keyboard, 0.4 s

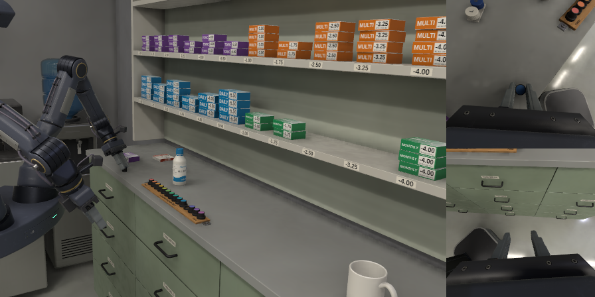R -319 452 1050, 37 87 33, 67 0 -74, 42. L -426 523 1838, 51 84 -20, -36 0 -93, 21. Camera 548, 1 23 97, 100 -4 0

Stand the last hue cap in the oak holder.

L> d8 r30 s12 e1 x11
